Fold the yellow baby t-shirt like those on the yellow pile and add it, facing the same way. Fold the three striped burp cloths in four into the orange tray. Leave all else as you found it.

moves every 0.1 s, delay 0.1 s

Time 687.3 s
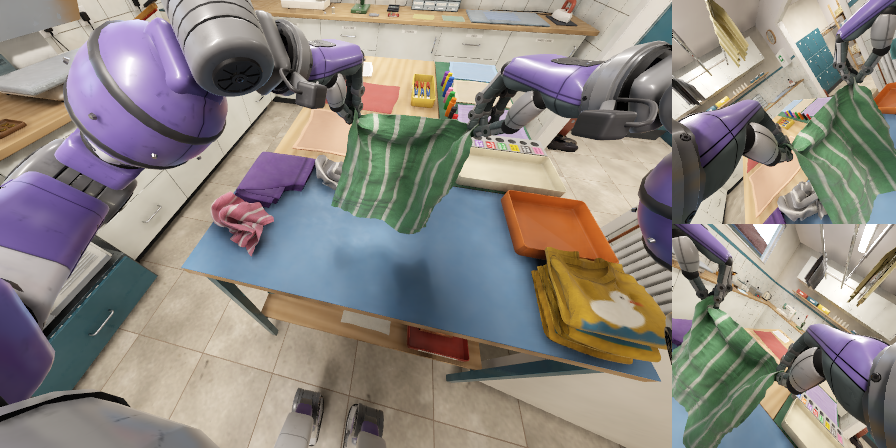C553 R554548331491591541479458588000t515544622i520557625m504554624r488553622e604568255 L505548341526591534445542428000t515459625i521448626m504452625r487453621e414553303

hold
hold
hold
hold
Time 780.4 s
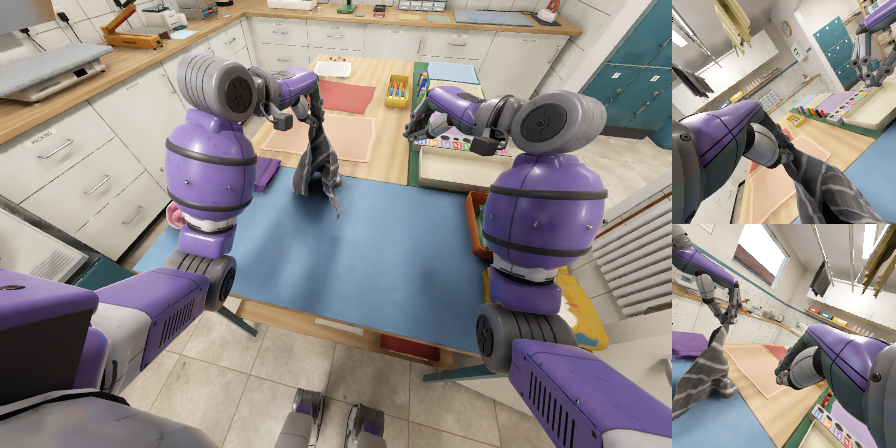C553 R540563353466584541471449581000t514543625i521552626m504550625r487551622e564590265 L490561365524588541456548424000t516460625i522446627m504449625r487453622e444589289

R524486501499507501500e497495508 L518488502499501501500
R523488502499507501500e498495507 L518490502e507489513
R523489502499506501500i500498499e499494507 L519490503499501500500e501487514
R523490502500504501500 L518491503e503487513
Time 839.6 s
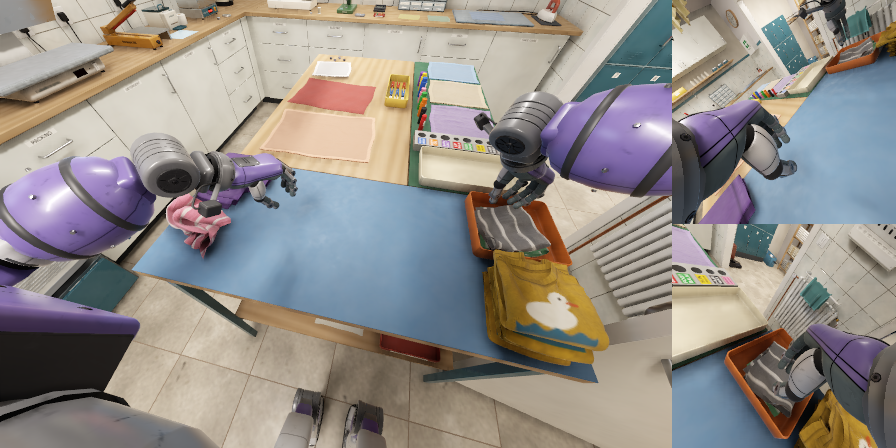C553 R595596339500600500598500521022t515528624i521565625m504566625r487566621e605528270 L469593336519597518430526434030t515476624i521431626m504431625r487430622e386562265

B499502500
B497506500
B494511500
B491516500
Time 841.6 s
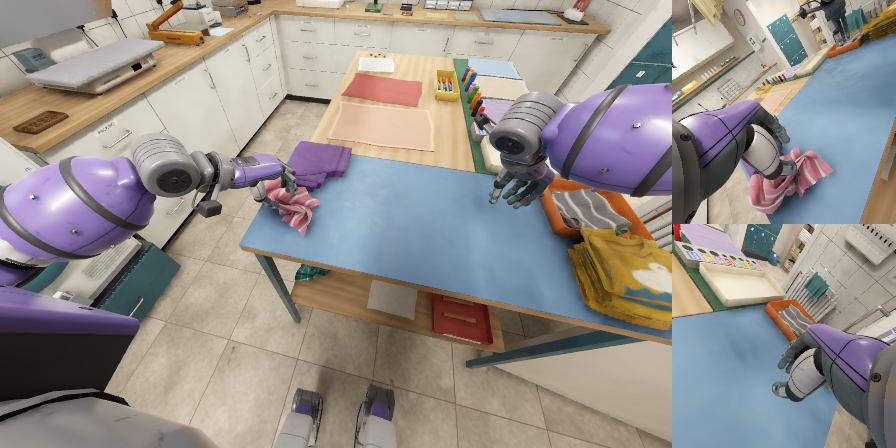C553 R595596339500600500598500521022t515528624i521565625m504566625r487566621e607528270 L469593336519597518430526434030t515476624i521431626m504431625r487430622e388562266

B488523501
B490519501
B492514500
B495510500
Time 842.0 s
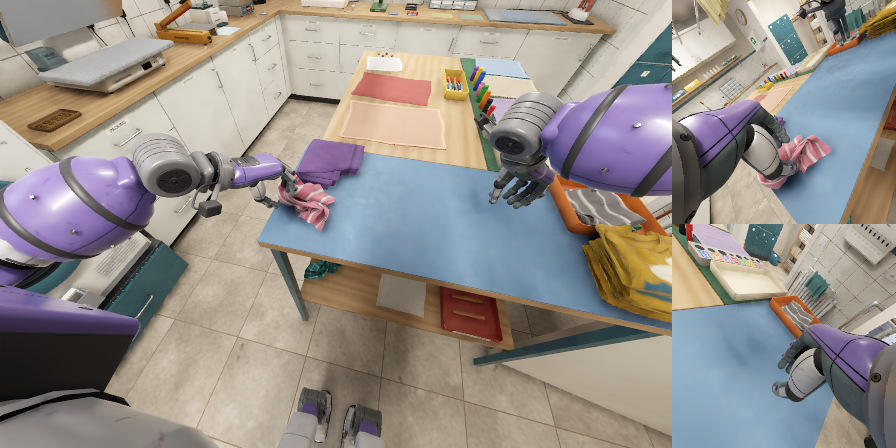C553 R595596339500600500598500521022t515528624i521565625m504566625r487566621e607528270 L469593336519597518430526434030t515476624i521431626m504431625r487430622e387562265

B497505500
hold
hold
hold
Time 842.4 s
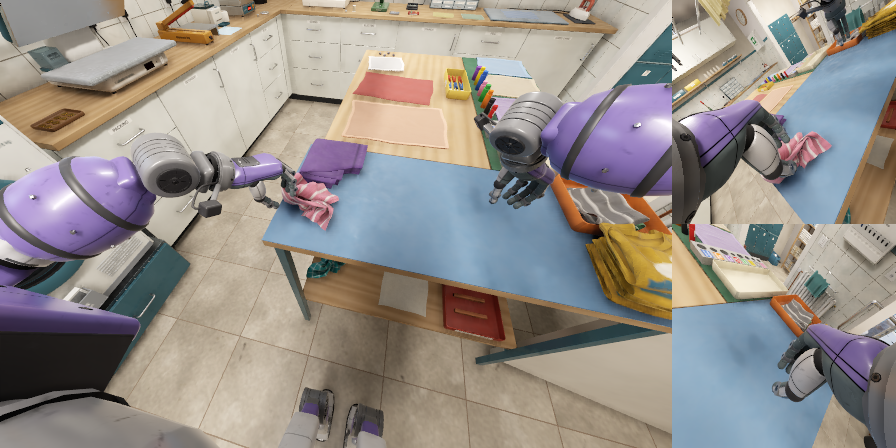C553 R595596339500600500598500521022t515528624i521565625m504566625r487566621e605528270 L469593336519597518430526434030t515476624i521431626m504431625r487430622e386562265

hold
hold
hold
hold
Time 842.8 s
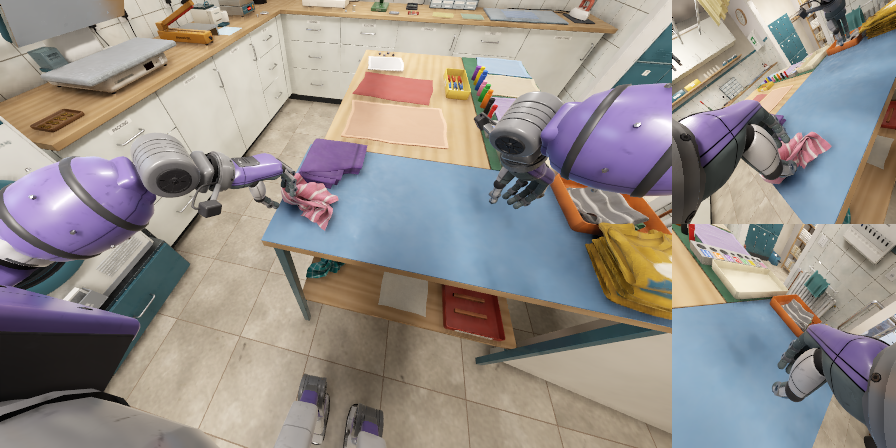C553 R595596339500600500598500521022t515528624i521565625m504566625r487566621e605528270 L469593336519597518430526434030t515476624i521431626m504431625r487430622e386562265

hold
R497502500500499501500
R490506501499496502500
R480512502498491505500e498510502
R468517502498487508500e498516502
R457521501498483510500e498521502
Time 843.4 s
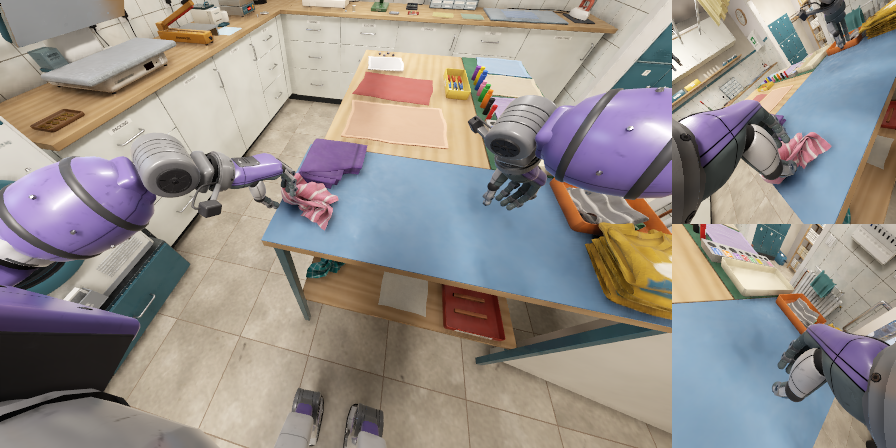C553 R589599340495600498595506529022t515528624i521565625m504566625r487566621e605532270 L469593336519597518430526434030t515476624i521431626m504431625r487430622e386562265

R448524500498479512500e496525502
R440524498499476515500e495530500
R434521495500474517500e495533498
R427520491502471519500e494539495
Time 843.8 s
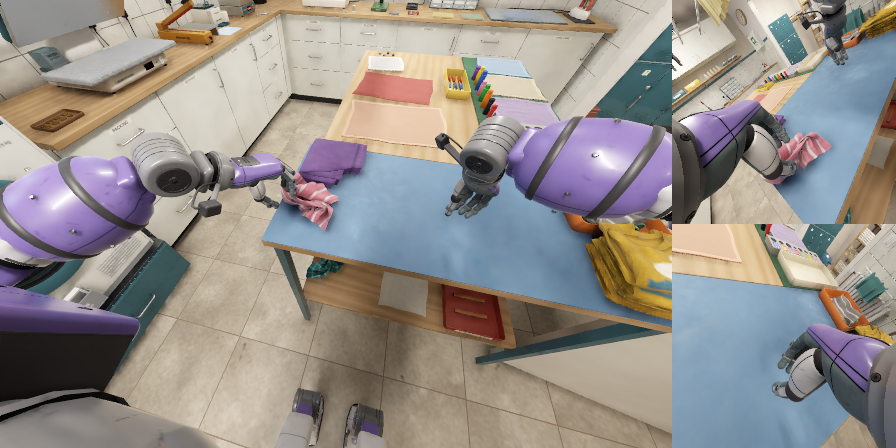C553 R569608339481598492582520553022t515528624i521565625m504566625r487566621e603540271 L469593337519597518430526434030t515476624i521431626m504431625r487430622e386562265

R426513489505471519500e493541492
R427506486508469518500e491543489
R431502482511464514500e488546487
R440497481515461508500e486545484
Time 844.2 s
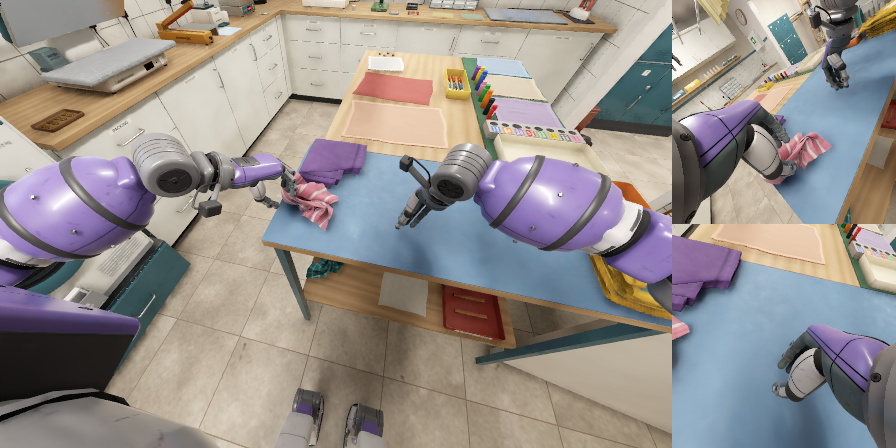C553 R533614333459590484538533587022t515528624i521565625m504566625r487566621e598562267 L469593336519597517430526434030t515476624i521431626m504431625r487430622e386562265

R449494482519462504500e483545481
R456490484523465503500e481545477
R467487487525471501500e481542474
R478486491525476499500e481538472
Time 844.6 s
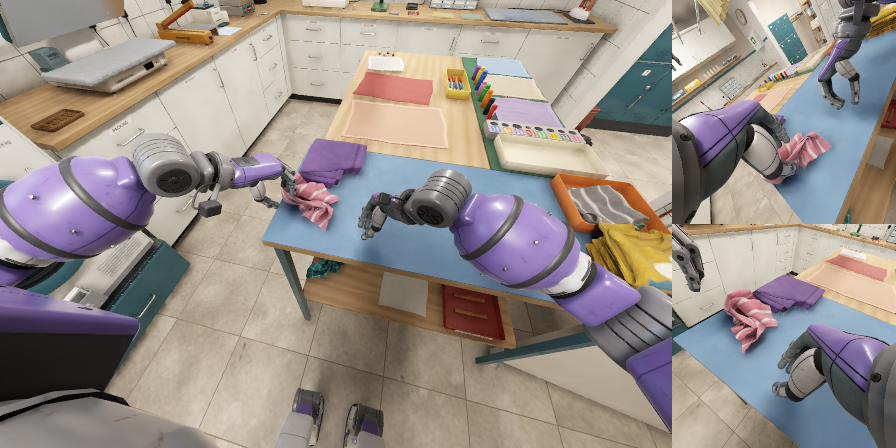C553 R512610326462592489485506599022t515528624i521565625m504566625r487566621e591580258 L469593336519597518430526434030t515476624i521431626m504431625r487430622e386562265

R488487494525482497500e482533470
R496487496524486496500e483529469
R503489497522490495500e484525470
R507491498520493493500e485521472
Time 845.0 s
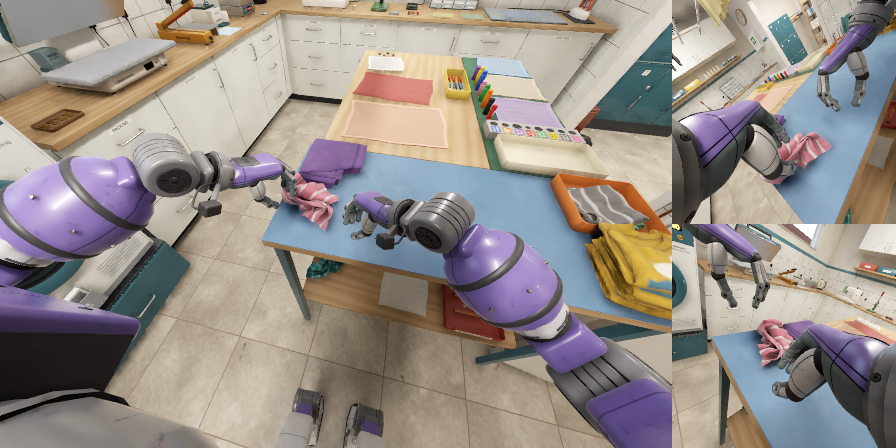C553 R509604325466593513461473588022t515528624i521565625m504566625r487566621e584593245 L469593336519597518430526434030t515476624i521431626m504431625r487430622e386562265

R510493499517496493500e487516476
R510494500513498494500e489512479
R510497500510499494500e491509484
R507498500507500496500e494506489
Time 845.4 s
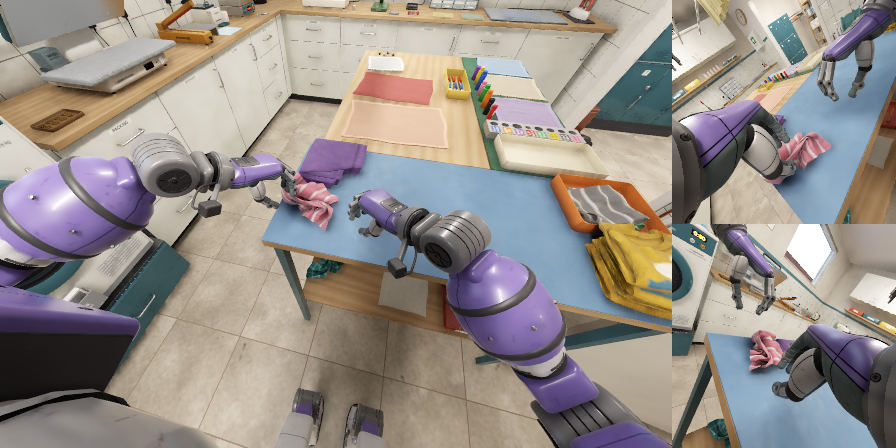C553 R513601325474591533453458578022t515528624i521565625m504566625r487566621e579598237 L469593336519597518430526434030t515476624i521431626m504431625r487430622e386562265

R504500500503500498500e497503494
hold
hold
hold
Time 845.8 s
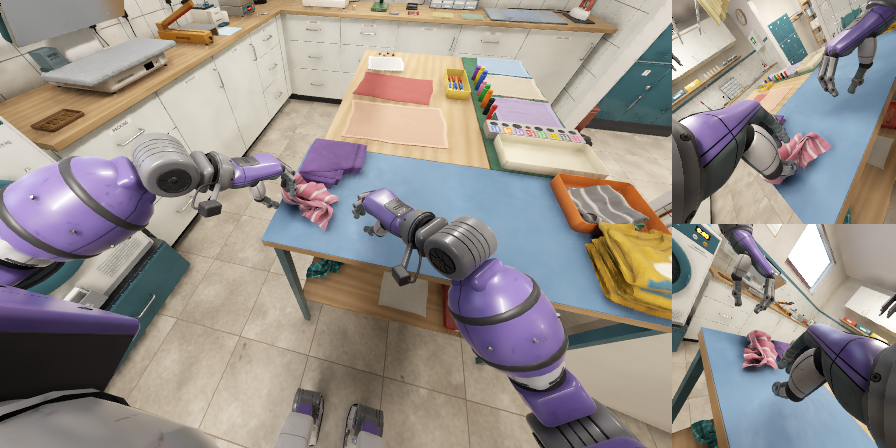C553 R515601325476590537452456576022t515528624i521565625m504566625r487566621e578599235 L469593336519597518430526434030t515476624i521431626m504431625r487430622e386562265

hold
R499503500501499500500t500498500i500502500m500502500r500502500 L497503498502498498500t500498500i500501500m500501500r500504500
R498505501501498500500 L495507496504496496500t500493499i500505499m500502499
R497508501501497500500m500501500 L494510494506495495500t500497500i500503500m500503500r500502500
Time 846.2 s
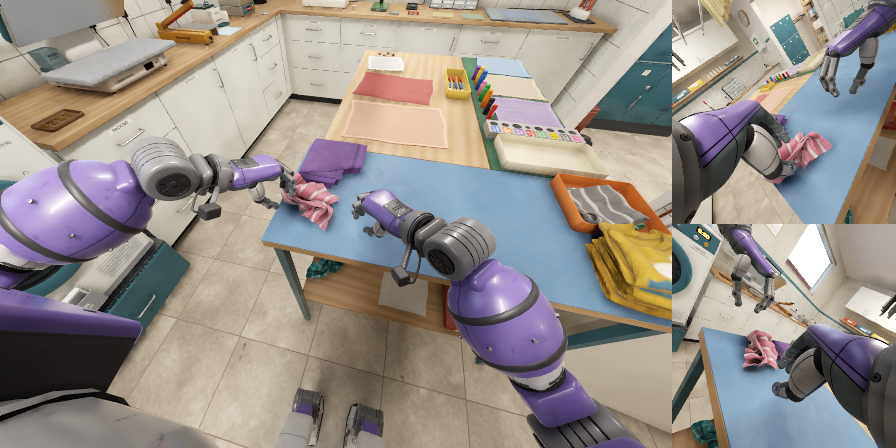C553 R514602325476590537451456575025t515527624i521567625m504567625r487567621e578599235 L468595336521596521432530433027t515474624i521432626m504432625r487433622e384561262

R497509501501497501500 L494511495506496496500t500495499i500503499r500501500
R497510501501498501500 L495513496505496496500t501489497i500506498m500504499
R496510502501498501500 L496515496505495495500t500499500i500501500m500501500
R496509502501497501500 L496516497506495495500t500496499i500503499m500502499
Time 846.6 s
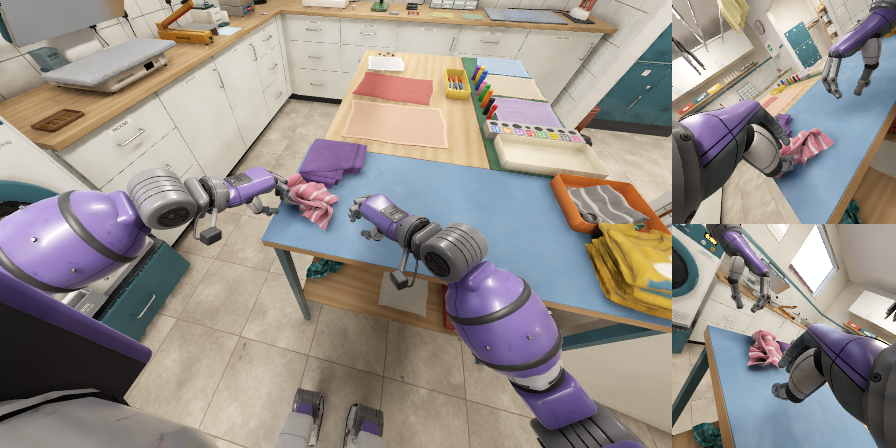C553 R512606326473589538449454572026t515527624i521567625m504567625r487568621e579599234 L466600334526592530439540431014t516465622i521438624m504435625r487434622e383565253

R496509501 L496517498506495496500t499507502i500497501m500499501
R497508501500498500500 L497517499505496496500
R497507501500498500500 L498517500505495496500
L499516501506495496500
